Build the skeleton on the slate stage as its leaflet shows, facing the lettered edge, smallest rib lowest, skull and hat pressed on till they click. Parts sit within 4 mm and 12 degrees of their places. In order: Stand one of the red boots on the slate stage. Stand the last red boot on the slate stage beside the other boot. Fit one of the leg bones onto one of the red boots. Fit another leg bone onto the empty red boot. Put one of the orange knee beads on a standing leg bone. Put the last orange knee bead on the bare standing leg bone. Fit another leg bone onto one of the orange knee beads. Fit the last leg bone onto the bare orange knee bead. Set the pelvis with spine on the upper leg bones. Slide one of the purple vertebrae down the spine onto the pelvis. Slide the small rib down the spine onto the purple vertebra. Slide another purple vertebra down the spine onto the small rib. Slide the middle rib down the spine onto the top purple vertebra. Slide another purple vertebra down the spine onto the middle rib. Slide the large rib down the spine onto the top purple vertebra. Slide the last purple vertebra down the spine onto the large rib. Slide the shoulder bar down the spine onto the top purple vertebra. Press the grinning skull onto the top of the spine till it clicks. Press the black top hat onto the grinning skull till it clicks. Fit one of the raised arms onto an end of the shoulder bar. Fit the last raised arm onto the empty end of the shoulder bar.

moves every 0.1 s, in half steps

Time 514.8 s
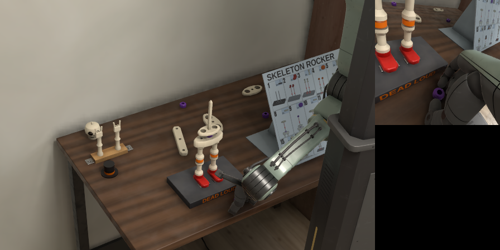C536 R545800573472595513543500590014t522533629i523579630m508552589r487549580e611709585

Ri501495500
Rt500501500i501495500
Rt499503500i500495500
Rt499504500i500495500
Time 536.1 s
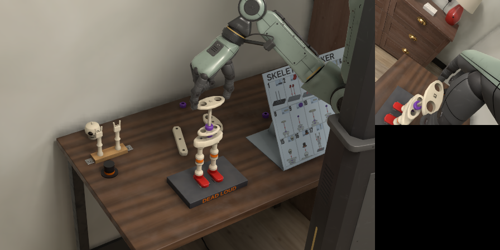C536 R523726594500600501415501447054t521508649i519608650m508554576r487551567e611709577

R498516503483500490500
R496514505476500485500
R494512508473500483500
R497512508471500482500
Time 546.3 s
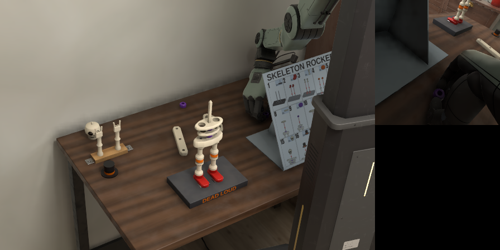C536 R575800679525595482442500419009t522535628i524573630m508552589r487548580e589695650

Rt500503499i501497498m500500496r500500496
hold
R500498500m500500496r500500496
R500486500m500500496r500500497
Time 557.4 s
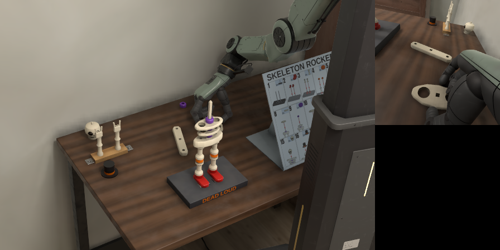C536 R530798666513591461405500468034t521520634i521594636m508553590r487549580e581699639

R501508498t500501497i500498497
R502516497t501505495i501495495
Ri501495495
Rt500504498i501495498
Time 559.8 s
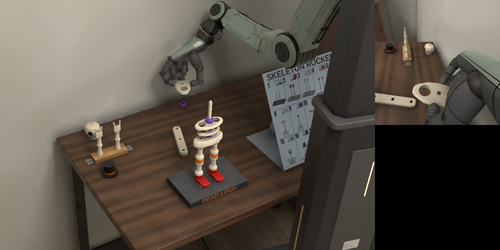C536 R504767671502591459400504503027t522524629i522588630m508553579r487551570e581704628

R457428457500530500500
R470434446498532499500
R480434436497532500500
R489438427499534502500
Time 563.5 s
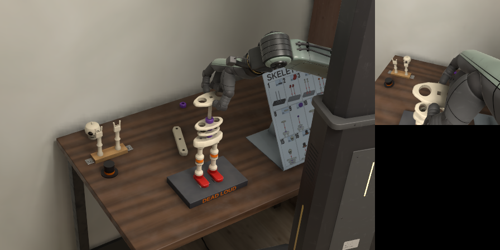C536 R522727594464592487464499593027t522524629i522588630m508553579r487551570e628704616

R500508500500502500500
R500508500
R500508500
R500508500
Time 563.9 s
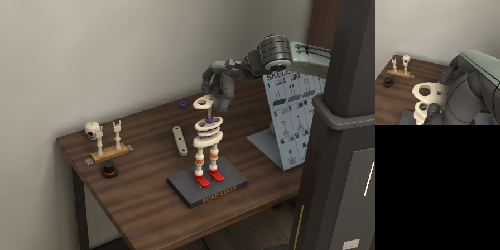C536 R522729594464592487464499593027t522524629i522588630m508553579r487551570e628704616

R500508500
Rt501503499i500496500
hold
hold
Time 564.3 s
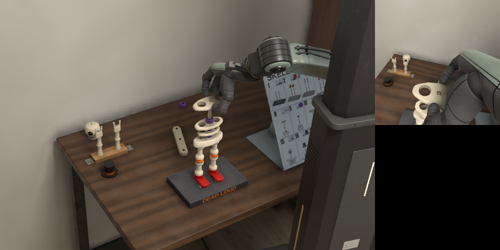C536 R522731594464592487464499593027t523524629i522589631m508553579r487551570e628704616

hold
R500514500
R500530500
R500538500
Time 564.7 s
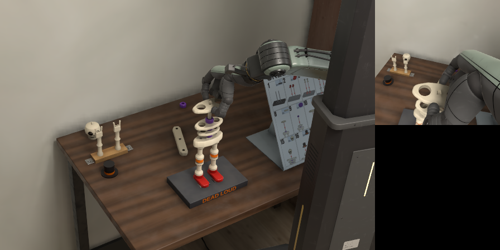C536 R522734594464592487464499593027t523524629i522589631m508553579r487551570e629703617

R502540501
R502532501
R500522500
hold
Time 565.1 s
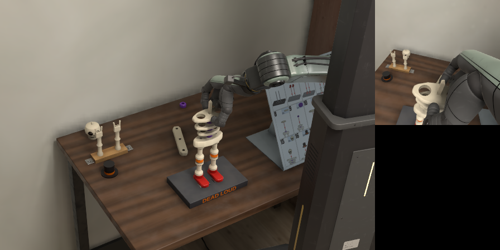C536 R522741594464592487464499593027t523524629i522589631m508553579r487551570e631703618

R500502500
hold
hold
R500500500t500502499i500498499
R500502500t499500500i500499500
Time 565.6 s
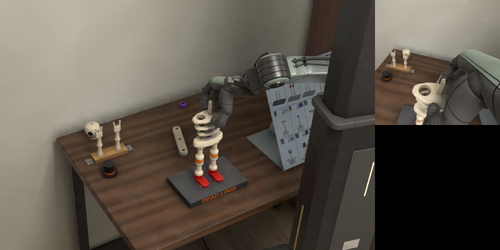C536 R522741594464592487464499593027t523524629i522589631m508553579r487551570e631703618

Rt500499500i500500501
Ri500501502
R500500500t500498500i499501503
R500498500i499501504
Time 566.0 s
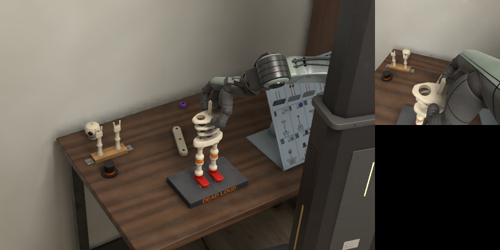C536 R522742594464592487464499593030t523523629i521591633m508553579r487551570e631703618

R503490502t498495507i499503508m500500501
R508478503t496493511i499506509m500499505r500499504
R512470504t495495510i499504505m500500507r500499506
R514472505i499502501m500500507r500499506
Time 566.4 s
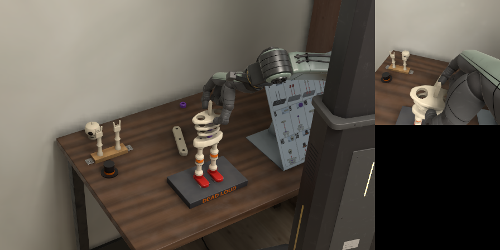C536 R524737595464592487464499593039t519516639i520596643m508552584r487550574e632702619

R508482503t498500501m500500505r500499505
Rt501500500
Rm500500502
Rr500500501
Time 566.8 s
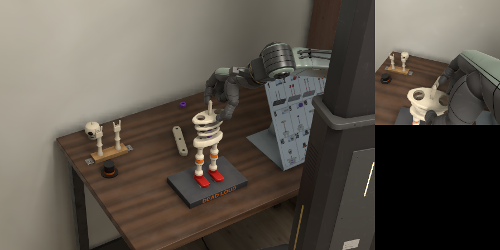C536 R525735595464592487464499593039t519516641i519596642m508552589r487549579e632702619

R502500504t501502497i500499497
R513492519500504500500t502505491i502495492
R525484538501510498500t503508489i503493489
R527482562502518497500t502509492i502491492
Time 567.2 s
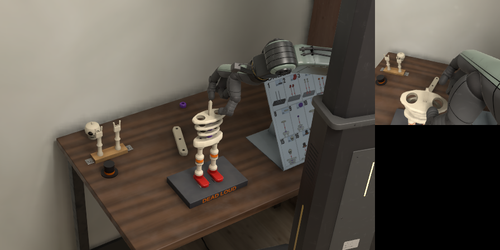C536 R527733599464593488468499595031t521521633i521591634m508552590r487549579e635701619

R525484578501522496500t500501500i500501500
R514492579501522496500t500500501i500500501m500500498r500500498
R500500574502522497500t500498499i500498499m499500500r500500501
R493508574502524497500t501502497i501497497m500500501r500500501
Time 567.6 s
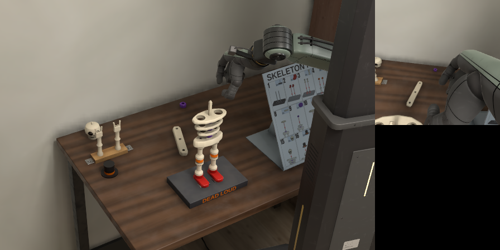C536 R531732617466594494483500599027t522524631i522588632m508552588r487549579e641700609

R486518577502524497500t501503498m500500501
R481524577502524497500i500497499
R476532581503526500500t500501500i500499500
R472540586503530500500t500502499i500497499m500500498r500500498
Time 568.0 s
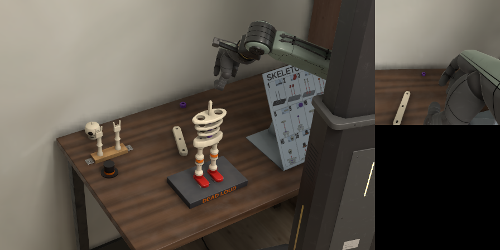C536 R527737634467594501502500600023t522527629i522585630m508552590r487549580e633704597

R470548585502530501500t500501500i500499500m500501500r500499500
R468554581503528502500t500499500i500500501m500500501r500499500
R466558577503528502500t500502500i500498500m500500499r500500499
R467562575502528504500t500501500i500499500m500499500r500501500
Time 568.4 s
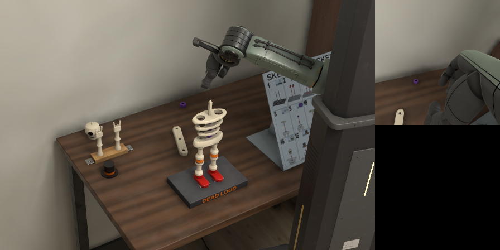C536 R521748653467594508523500597022t522527629i523584631m508553589r487548579e618708594

R468566571502528504500
R468570568504526505500i500501500m500500501r500500501
R470572565504524505500
R472574562502522504500
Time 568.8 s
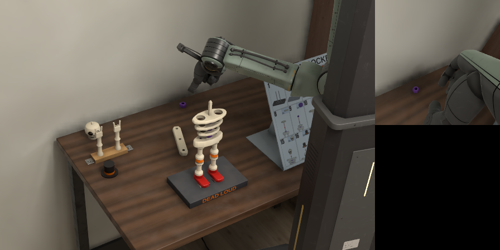C536 R514764668466593515541500591020t522529629i523584630m508552589r487548580e604709598

R472578559503522502500
R474580556505520504500
R476576550502516504500
R481570540502512504500
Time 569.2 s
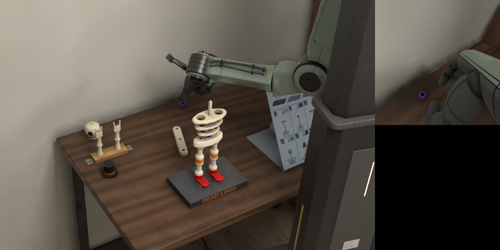C536 R509781681467592521554500584020t522528629i523584630m508552590r487548580e590709604

R486556532503508502500
R490540520502506501500
R494520508
hold
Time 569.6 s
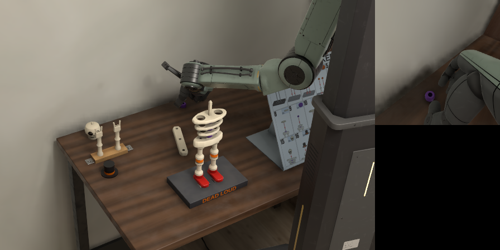C536 R507790686467591524558500581020t522528629i523584630m508552590r487548580e582707608

R500500500
R500500500
R499502502
R495508511
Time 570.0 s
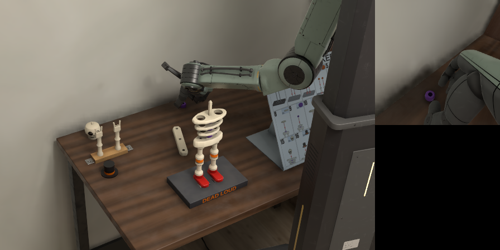C536 R507791686467591524558500581020t522528629i523584630m508552590r487548580e582707609

R490518520
R490528520
R493534517
R496532512
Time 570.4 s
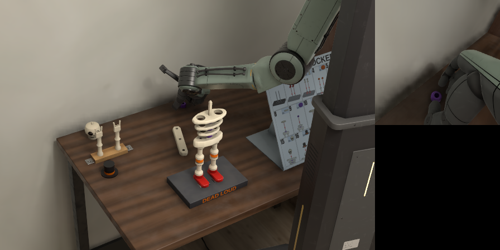C536 R505796690467591524558500581020t522528629i523584630m508552590r487548580e576706613

R499526504
R502514501
R500502500
hold
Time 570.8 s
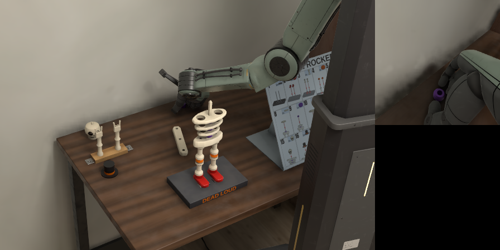C536 R504800691467591524558500581020t522528629i523584630m508552590r487548580e573705614

hold
R500502500t500501500i500499500
R500504500t500505500i500495500
hold
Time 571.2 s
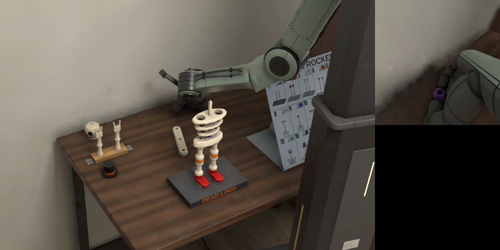C536 R504800691467591524558500581017t523531628i523581630m508552590r487548580e573705614

Ri501495500
Ri501495500
Rt500502500i501495500
Rt499502500i500495500
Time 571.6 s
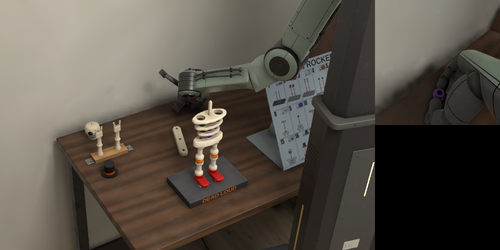C536 R504800691467591524558500581011t523534628i524575630m508552590r487548580e573705614

Rt499503500i500495500
Rt499500500i499500500
Rt500501499i500499499m500500499r500500499
Rt500503499i501497498m500500496r500500496
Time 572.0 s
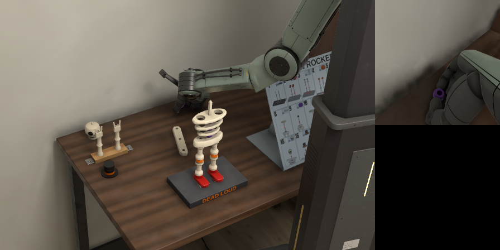C536 R505800691467591524558500581009t523535628i524574630m508552589r487548579e573705614

hold
R500498500m500500496r500500496
R500486500t500501500m500500496r500500497
R501470498500498500500i500498500m500500496r500500497
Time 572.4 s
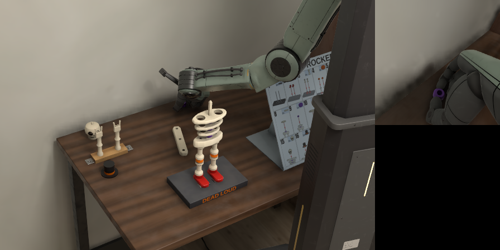C536 R505798691467591524558500581008t523536629i524574630m508553583r487549574e574705614

R504458488500492500500r500501498
R509452477500486500500
R509444467500480500500i500497498
R509440460500476500500i501496498r500501499
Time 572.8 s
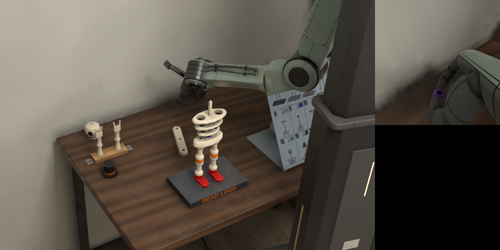C536 R506787685465592519548500588008t523536629i524574631m508552581r487549572e585708607

R509434457499474502500t500502499m500501498
R508428451497472500500i501496498m500501497r500501498
R506422445498470499500t500503498m500500497r500501497
R504418441500470500500t500504498i500495498m500500497
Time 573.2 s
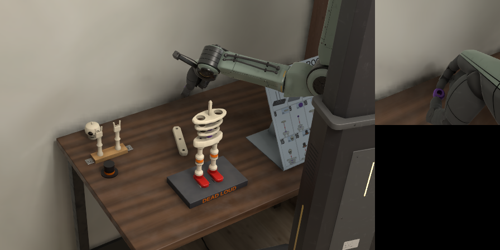C536 R508770673462592511528501596008t523536628i524573630m508553578r487551570e600709599

R503418438500470500500r499501498
R503420435500470500500
R502422432497470500500
R503426428497472500500
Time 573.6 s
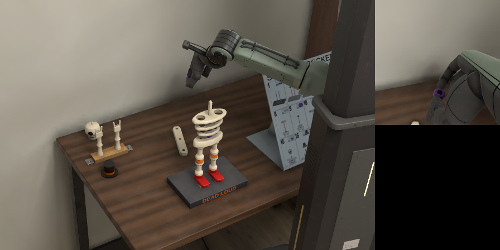C536 R509755660461592503509501600008t523536628i524573630m508553577r486552568e611709594

R503428425499474502500
R505432422499476502500t500503499m500501499r500500499
R506436418498478499500
R508440414498478499500
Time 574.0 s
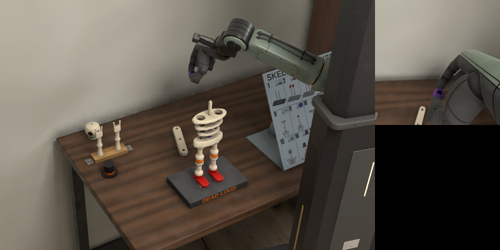C536 R510738640461592496490500600008t523536628i524573630m508554576r486552567e620707594

R509446413499480502500
R514454409499482502500
R517460409497482500500
R519468413497482500500
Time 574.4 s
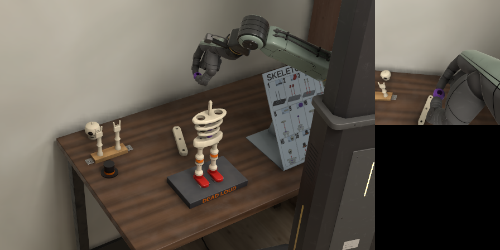C536 R514728621461592491477500597008t523536628i524573630m508554576r486552567e627706600

R520474418497484500500
R520480421497486500500
R521486424499486502500
R523492428500488500500
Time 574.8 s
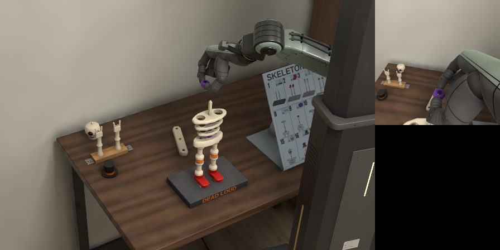C536 R519723604461591488468499595008t523536628i524573630m508554576r486552567e630704609

R523496438498490499500
R518504451498490499500
R510514470
R504516488
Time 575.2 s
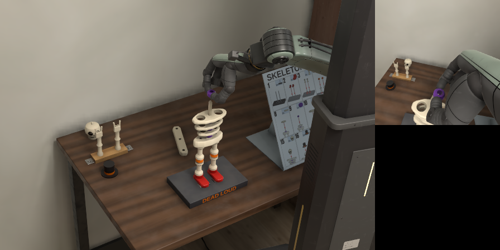C536 R522725595462591486463499593008t523536628i524573630m508554576r486552567e629704616

R501510496497498500500t500501499i500497499m500499501r500500501
Rm500499503r501499503
Rt500501500m500499504r501498504
Rm500499504
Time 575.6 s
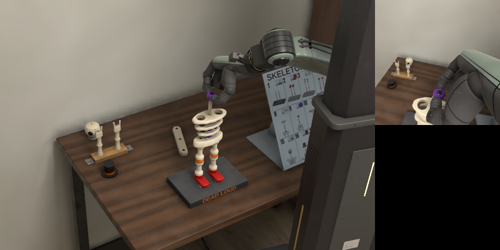C536 R522726594462591484462500593008t523536629i524574631m508553579r487550571e630703617

R500502500
R499506502
R499508502m500500501r500500501
R500508500
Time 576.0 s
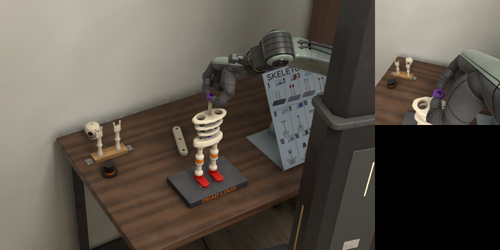C536 R522727595462591484462500593008t522536629i524574631m508552581r487550572e630703617

R500508500
R500508500
R500508500
R500508500
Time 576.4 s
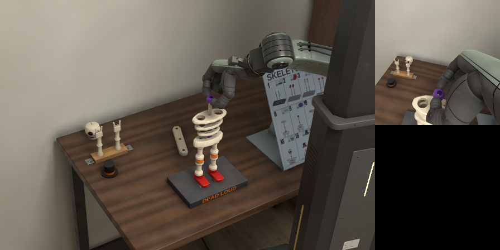C536 R522728595462591484462500593008t522536629i524574631m508552582r487550572e631703617

R500508500
R500508500
R500508500
hold
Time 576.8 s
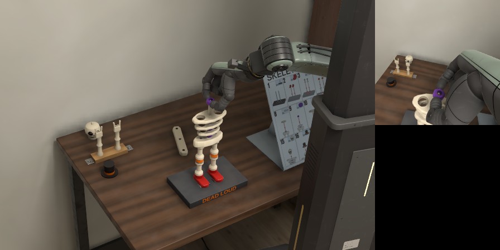C536 R522730595462591484462500593008t522536629i524574631m508552582r487550572e631703617

hold
hold
R500520500
R500538500
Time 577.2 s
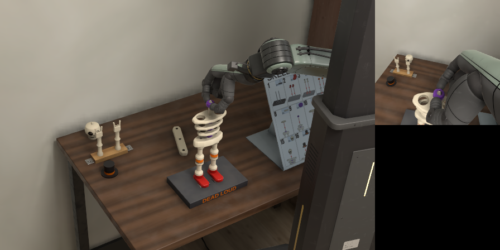C536 R522734594462591484462500593008t522536629i524574631m508552582r487550572e632703617

R500540500
R501530498
R501516498
hold
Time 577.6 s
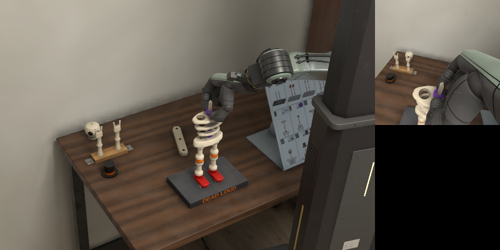C536 R522739594462591484462500593008t522536629i524574631m508552582r487550572e633702618

hold
R502502501i500498499
Rt500501500i500499500
R500502500t500499500i500501500
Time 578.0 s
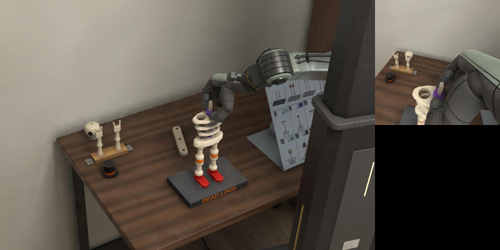C536 R522739594462591484462500593009t522535629i524574631m508552582r487550572e633702618

hold
Rt500499500i500501500
R502498501t500498500i500501500
R508492503t500496501i499503500
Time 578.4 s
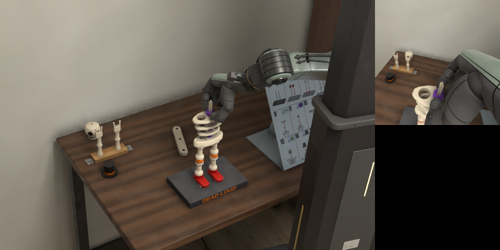C536 R522739595462591484462500593011t522533629i524576631m508552582r487550572e633702618

R515484506t500493501i499508500m500500502r500499502
R520478510t500496499i499507499m500500505r500499505
R520478510t500499499m500500506r500499505
R514486505m500500505r500500504
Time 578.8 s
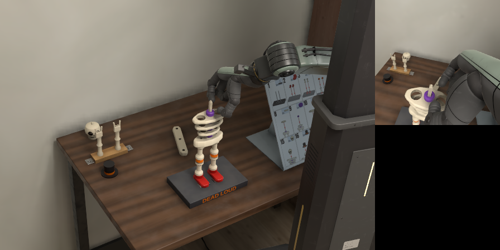C536 R527735596462591484462500593020t522529629i523583630m508552587r487549577e636700621

Rt500501500r500500503
Rm500500502
hold
Ri500500501
Rt500498505i499504507
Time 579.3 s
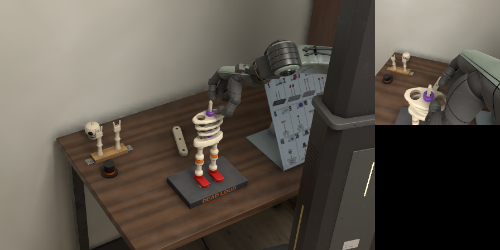C536 R527734596462591484462500593019t522529629i523583630m508552590r487549579e637700621

Rt500487515i497517517
Rt502470519i497532517
Rt499466513i499531510
Rt497473504i500522501
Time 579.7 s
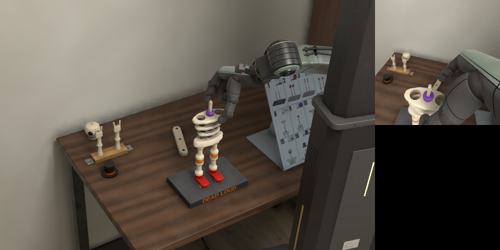C536 R527734596462591484462500593063t523502649i519616650m508552590r487549579e637700621

hold
Rt498494499
hold
R497496500t500504501i500498501
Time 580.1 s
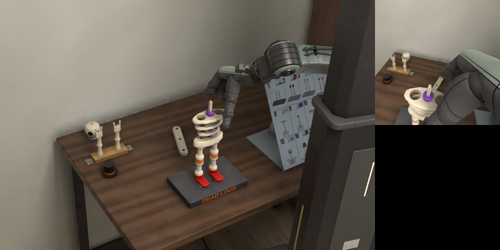C536 R527734596462591484462500593082t519487647i519624649m508552590r487549579e637700621

R485478504501508498500t500509501i500495501
R470460510500516497500t500512501i500492501
R453450520495524494500t500509500i500491500
R440450531490530493500t500507500i500490500
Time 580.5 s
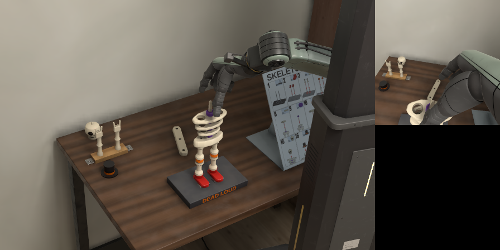C536 R521727599462592487473503596066t520499650i520615650m508552590r487549579e628705613

R438460541489534495500t500504498i500490500
R438474551491536496500t500503498i500490500
R440490558492536494500t500506500i500490500
R440504562494536495500t500508500i500490500
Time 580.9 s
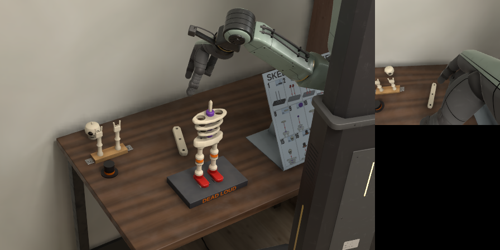C536 R509721608463592488496511599055t520504648i520604650m508552590r487549579e606709601

R443518565494536495500t500510500i500489500
R445532566496536495500t500511500i500489500
R453550565499536494500t500511500i500489500
R461564561500536493500t500510500i500495500
